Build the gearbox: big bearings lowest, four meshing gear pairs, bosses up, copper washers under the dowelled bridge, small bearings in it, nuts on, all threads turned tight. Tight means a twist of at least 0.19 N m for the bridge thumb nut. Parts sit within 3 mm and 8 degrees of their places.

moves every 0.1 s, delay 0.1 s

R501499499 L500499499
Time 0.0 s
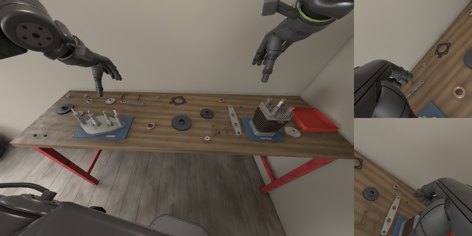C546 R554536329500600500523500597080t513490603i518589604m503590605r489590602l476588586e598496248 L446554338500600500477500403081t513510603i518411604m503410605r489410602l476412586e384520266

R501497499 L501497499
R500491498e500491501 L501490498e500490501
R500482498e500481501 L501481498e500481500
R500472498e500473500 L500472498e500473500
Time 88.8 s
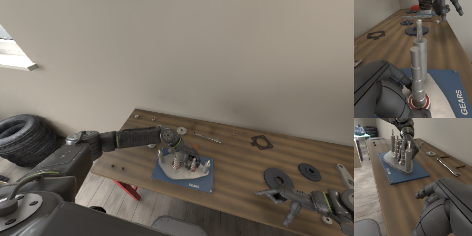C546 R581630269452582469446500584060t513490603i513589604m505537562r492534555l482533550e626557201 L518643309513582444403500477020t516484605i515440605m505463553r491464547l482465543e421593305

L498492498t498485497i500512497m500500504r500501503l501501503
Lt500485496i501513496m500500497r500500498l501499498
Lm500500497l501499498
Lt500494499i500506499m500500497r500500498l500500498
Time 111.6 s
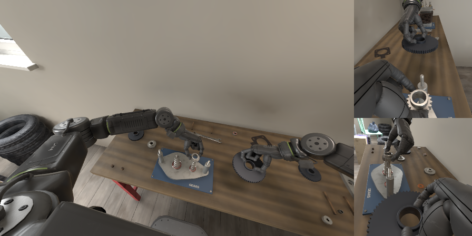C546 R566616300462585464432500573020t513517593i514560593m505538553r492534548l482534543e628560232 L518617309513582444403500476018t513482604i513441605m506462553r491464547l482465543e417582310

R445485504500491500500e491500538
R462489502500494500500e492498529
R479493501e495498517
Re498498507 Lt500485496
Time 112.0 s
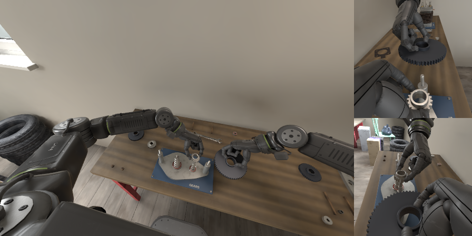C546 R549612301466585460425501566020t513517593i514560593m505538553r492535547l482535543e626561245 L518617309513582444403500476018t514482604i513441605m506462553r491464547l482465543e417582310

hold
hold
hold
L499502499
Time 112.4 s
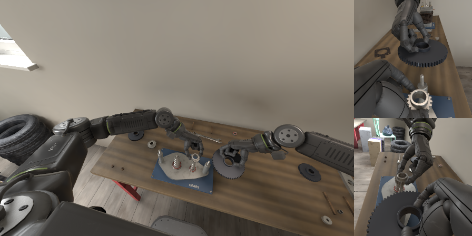C546 R548612301466585460425500566020t513517593i514560593m505538553r492535547l482535543e625560246 L518617309513582444403500476017t513482604i513441605m506462553r491464547l482465543e417582310

L499506499
L499513499
R499497499 L499520499
L499525499
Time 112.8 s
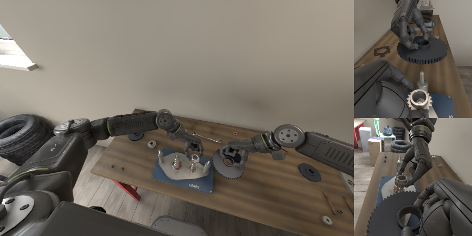C546 R548612301466585460425500566020t513517593i514560593m505538553r492535547l482535543e625560246 L518620309513582444403500477017t513482604i513441605m506462553r491464547l482465543e417583309

L500528499
L500530499
L499531499
L499530499
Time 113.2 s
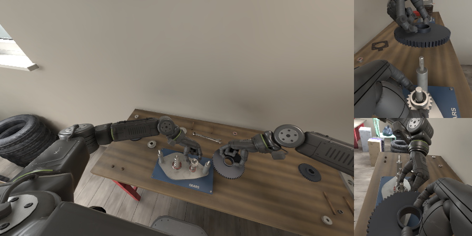C546 R548612301466585460425500566020t513517593i514560593m505538553r492535547l482535543e625560246 L518630309513582444403500477017t513482604i513441605m506462553r491464547l482465543e418587308

L499529499
L499526499
L499521499e505507498
L499513499
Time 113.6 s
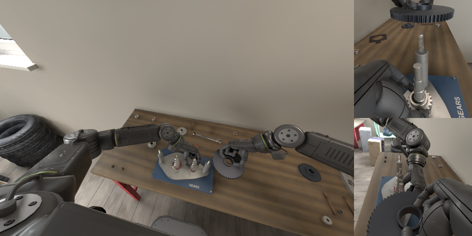C546 R548612301466585460425500566020t513517593i514560593m505538553r492535547l482535543e625560246 L518639309513582444403500477018t513482604i513441605m506462553r491464547l482465543e420592306

L499506499
hold
hold
hold
L499498499t500489498i501511498
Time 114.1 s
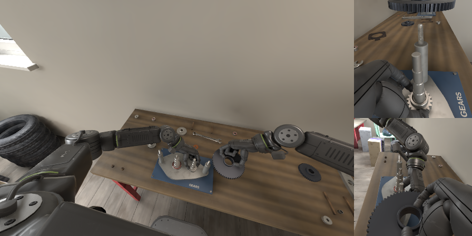C546 R548612301466585460425500566020t513517593i514560593m505538553r492535547l482535543e625560246 L518642309513582444403500476018t513482604i513441605m506462553r491464547l482465543e420593305

L499496499t500496499i500504499
L499488499t500501500i500499500
L499477499t500501500i500499500
L499459499t500502500i500498500
R498497500 L498444500500501500500t500502500i500498500
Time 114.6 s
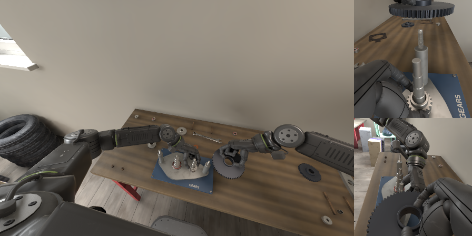C546 R548612301466585460425500566020t513517593i514560593m505538553r492535547l482535543e625560246 L518639309514582444403500476020t513483604i513439605m506462553r491464547l482465543e420592306

R489494502 L495435502502503500500t500505500i500494500m500501504r500502502l500501503
R477491505 L488437506505505501500m500500505r500503503e491467512
R459487508 L472455516509508502500m500500505r500500504l500501503
R446485511t506528484i506474483r499501500 L456478526513511502500m500500505r500500503
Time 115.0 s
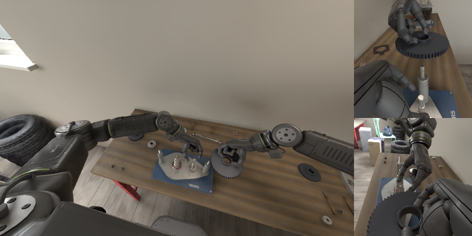C546 R545611302466585460425500566020t513517593i514560593m505538553r492535547l482535543e624560249 L517619310512583446402500479026t513487604i512434605m506463556r492466549l482465545e417583309

R437485513e475493550 L446500532516514502500m500501504r500500502l501502503
R434487515501500500500e469493553 L443514534518516501500m499501504r500500502
R433490515e463493554 L445522533518516501500r500500502
R434495514e459493552 L447527531519516500500m500500501l500500502
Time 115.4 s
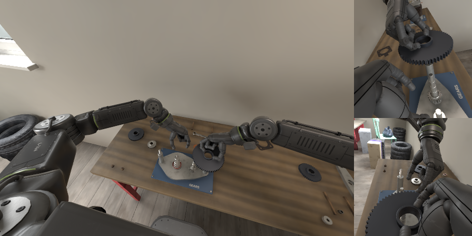C546 R527608306466585460424501565020t516517593i514560593m505538553r491536547l481535542e617559264 L501616320503592460400501493027t513488604i512433605m505464561r492466552l482467548e409577307

R437505513e456499548 L448530530519516500500r500500502
R444517511e458506540 L447532530519516499500
R460525508e466514528 L447533531518516498500
R478528504e479516515 L449533530517514498500r500501501
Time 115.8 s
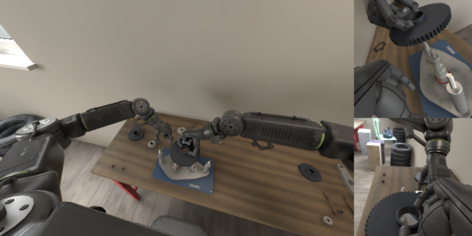C546 R505609311466585460424501565019t517517592i514560593m505538553r491536547l481535542e603558280 L483626332498598480401501511027t513488604i512433605m505464562r492466554l482467550e402576301

R492520501501500501500e490512506 L457529525514512498500
L467523519511509498500
R502501499t501527484 L480514511
hold
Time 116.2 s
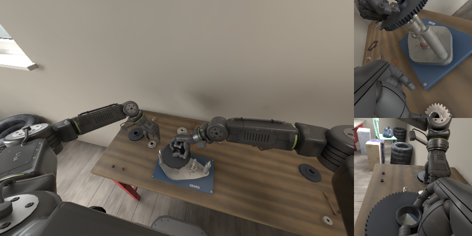C547 R499617312466585460424500565019t517517592i514561593m505538553r491536547l481535542e598562284 L468637342500600497403501526027t513488604i512433605m505464562r492467555l482467550e398577297

hold
L500499499
hold
hold
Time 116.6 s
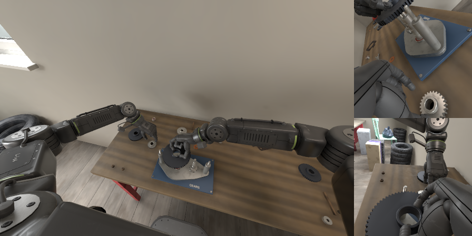C546 R500618312466585460424500565019t516517592i513561593m505538553r491536547l481535542e598562284 L465639343500600500404501528027t513488604i512433605m505464562r492467555l482467550e398578297

hold
hold
R502497498 L503498498
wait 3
Rt500527484i506473482
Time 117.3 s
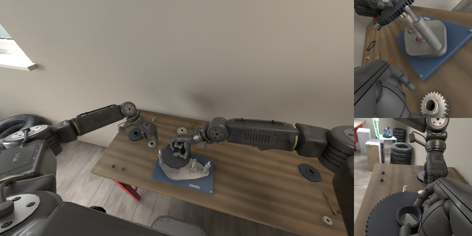C546 R500618312466585460424500565019t516517592i513561593m505538553r491536547l481535542e598562283 L465638343500600500404500528027t513488604i512433605m505464562r492467555l482467550e398578297

hold
hold
Lt500501500i500498500
Lt500506501i502493501m499499510
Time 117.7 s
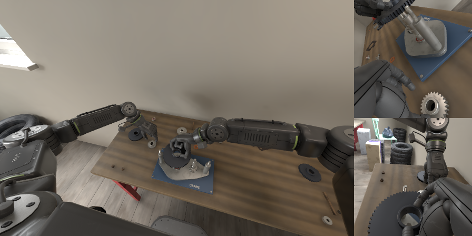C546 R500618312466585460424500565019t511518592i514561593m505538553r491536547l481535542e598562283 L465638343500600500404500528027t513488604i512433605m505464562r492467555l482467550e398578297

Lt500513501i504486501m498488529
Lt500518499i505482499m499469539
Lt500516498i505486498m500451531
Li504491498m501463515
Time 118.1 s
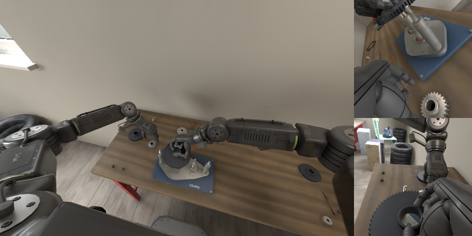C546 R500618312466585460424500565019t511518592i514561593m505538553r491536547l481535542e598562283 L465638343500600500404500528051t513500605i516419606m504454591r492467555l482467550e398578297

Lm501475502
Rt506526485 Lm501489500
Lt500501500
hold
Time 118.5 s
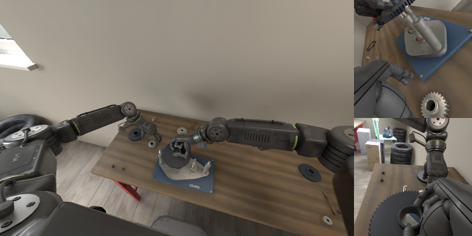C546 R500618312466585460424500565019t511518592i514561593m505538553r491536547l481535542e598562283 L465638343500600500404500528081t513510603i520410604m505413605r492467555l482467550e398578297

hold
R502498498
R503500498
R503507498
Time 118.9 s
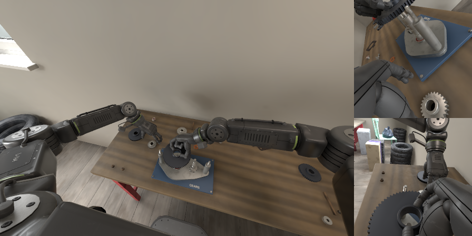C546 R500618312466585460424500565019t512518592i514561593m505538553r491536547l481535542e598562283 L465638343500600500404500528081t513511603i520410604m505410606r492467555l482467550e398578297

R502516498
R501523498
R501527498
R501528499
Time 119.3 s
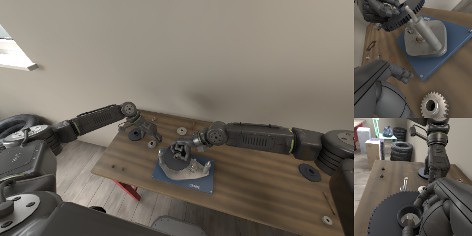C546 R500624312466585460424500565019t512518592i514561593m505538553r491536547l481535542e598566283 L465638343500600500404500528081t513511603i520410604m505410606r492467555l482467550e398578297

R501529499e494518500
R501529499e493517500
R501528498e493517500
R501524498e494516499
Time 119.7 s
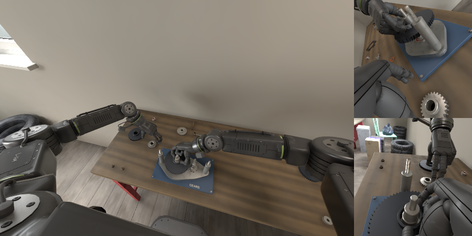C546 R500634312466585460424500565019t512518592i514561593m505538553r491536547l481535542e596572283 L465638343500600500404500528081t513511603i520410604m505410606r492467555l482467550e398578297

R501519498e495514499
R501511499
hold
Rt506526484
